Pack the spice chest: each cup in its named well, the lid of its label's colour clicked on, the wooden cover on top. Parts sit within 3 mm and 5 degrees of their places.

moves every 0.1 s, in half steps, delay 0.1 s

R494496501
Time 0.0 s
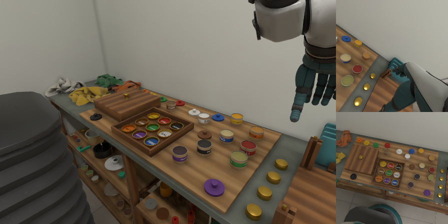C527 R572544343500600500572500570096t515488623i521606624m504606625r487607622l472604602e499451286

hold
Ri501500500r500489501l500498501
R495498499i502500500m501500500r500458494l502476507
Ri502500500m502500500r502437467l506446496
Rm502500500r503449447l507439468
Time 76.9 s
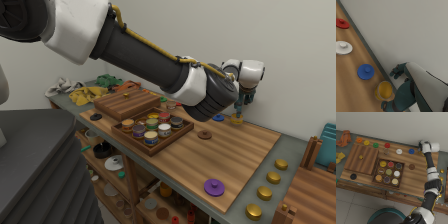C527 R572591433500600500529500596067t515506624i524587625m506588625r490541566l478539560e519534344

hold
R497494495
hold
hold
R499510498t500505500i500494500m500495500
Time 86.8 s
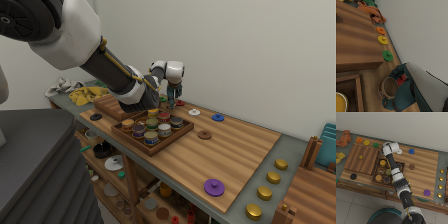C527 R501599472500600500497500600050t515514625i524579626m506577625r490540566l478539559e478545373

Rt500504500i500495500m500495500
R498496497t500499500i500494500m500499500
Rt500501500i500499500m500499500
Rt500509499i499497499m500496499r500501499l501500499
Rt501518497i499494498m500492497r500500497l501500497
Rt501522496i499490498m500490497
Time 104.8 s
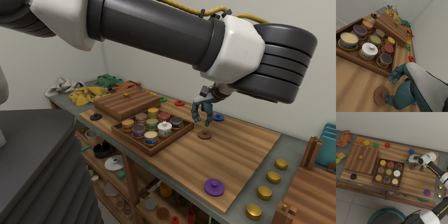C527 R532593411500600500439500579033t515523624i524571625m507570626r490541565l479539559e533518320

R506522499
R499510498
hold
hold
hold
hold
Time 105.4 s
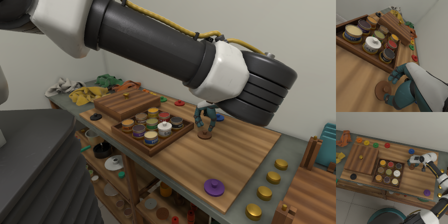C527 R534596411500600500437500578033t515523624i524571625m507570626r490541565l479539559e530523321

hold
R498496497
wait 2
R497496499
Rt500502500i500498500m500497500
R498506501t500505500i500495500m500494500
R498518501
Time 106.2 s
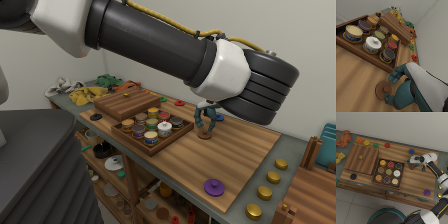C527 R534597411500600500437500578029t515524624i524569625m507568626r490541565l479539559e530524321

R498524501t500504500i500495500m500494499
R498520501t500504500i500495500m500494500
R497514499t500504500i500495500m500494500
R497506499t500504500i500495500m500495500
Rt500504500i500495500m500494500
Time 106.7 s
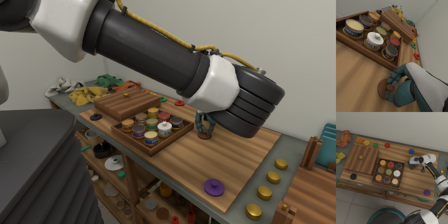C527 R534602411500600500437500578016t515530624i524562625m507559626r490541565l479539559e527529322

Rt499502500i500495500m500494500
Rt499499500i500495500m500500499
Rt500503499i500498500m500499499
Rt500509498i499498499m499496498
Rt501515496i498496498m499493498r500500497l500500498
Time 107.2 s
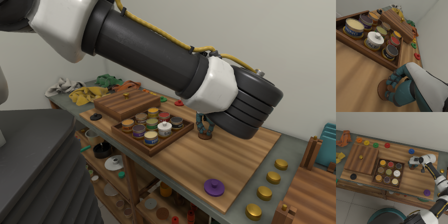C527 R534602411500600500437500578013t515530625i524557626m507557625r490541565l479539559e527529322

Rt502517495i498494497m499491497l501500497
Ri499493497r500500497
Rr500500497l501501497
R497484499
R496466500t500515496r500500497l500500498
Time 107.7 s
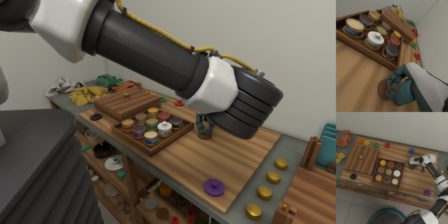C527 R534601411500600500437500578009t516532624i524558625m506555626r490541561l479540555e528529321

R485446506r500501497l500500498
R468434512
R444436519t500515495i498493498r500501497l500501498
R421446527
R409462534
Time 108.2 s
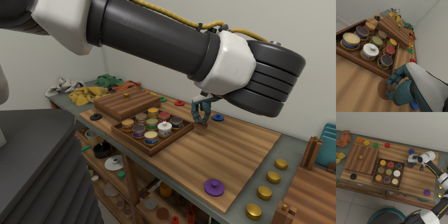C527 R525588414500600500437500578009t516532625i524558625m506555626r490542557l479540552e532520321

R402474538r500501499l500501499
R399486537
R399492537
R397496538
R399496537
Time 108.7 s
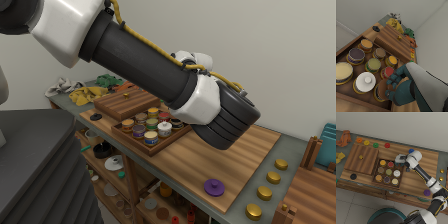C527 R497584425500600500437500578009t515532624i524558625m506555626r490542556l478542551e514546329

R399498537
R397498538
R409498534
R424496528
R444498519
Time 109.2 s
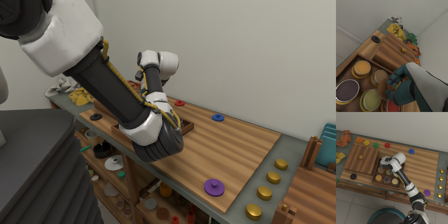C527 R474584434500600500437500578009t515532624i524558625m506555626r490542556l478542551e484561344

R460496511
R478496506
hold
R497498499
hold
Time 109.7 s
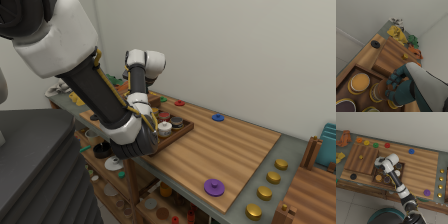C527 R468583437500600500437500578009t515532624i524558625m506555626r490542556l478542551e477562346

hold
R498504497
R497512495
R499518494
R498520497
R499518498
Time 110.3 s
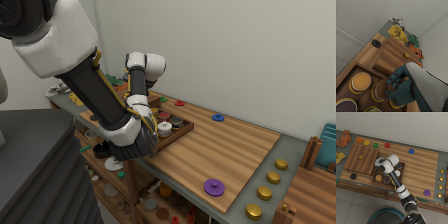C527 R468587436500600500437500578009t515532624i524558625m506555626r490542556l478542551e477563345

R497514499
R499512498
R499514498
R499514498t499515495r499501499
R499518498
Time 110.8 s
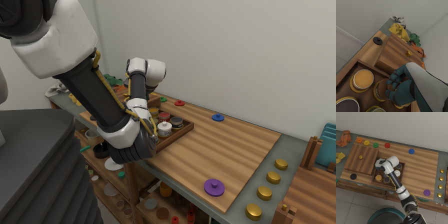C527 R467591437500600500437500578009t516532624i524557625m506555626r490542556l478542551e476564344

R499526498
R499532498
R499534498t501516496
hold
R499524498
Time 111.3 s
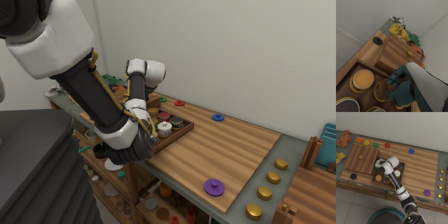C527 R467591437501600501437499578009t515531624i524557625m506554625r489543556l478542551e476564344

R499510498
R499500498
R499490498
R499486498
hold
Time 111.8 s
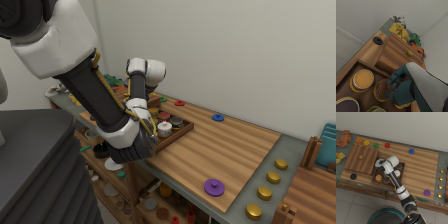C527 R468591437500600499437501578009t516532625i524557625m506555626r489543556l478542551e476564344

hold
hold
hold
R497500499t500512496i499495498m500494497
R499504498t500504499i500498499m500498499
